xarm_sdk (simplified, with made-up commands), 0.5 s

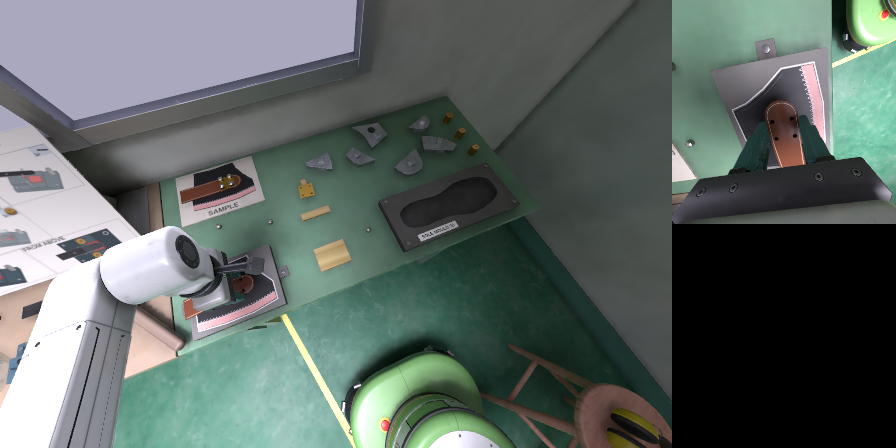R 638 351 55, 0 0 -100, -100 0 0, 42. Base. Head -22 67. Camera 496 173 552, 36 -15 -92, -38 -93 0
arm.set_servo_cartesian([637.8, 351.4, 55.4, -179.9, 0.1, -90.2])
arm.set_gripper_position(381)
base.move(0.0, 0.0, 0.0)
head.move(-22.1, 67.0)

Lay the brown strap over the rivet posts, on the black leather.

arm.set_servo_cartesian([638.5, 350.9, 39.6, -179.9, 0.2, -90.2])
arm.set_gripper_position(359)
base.move(0.1, -0.1, 0.0)
head.move(-22.0, 66.9)
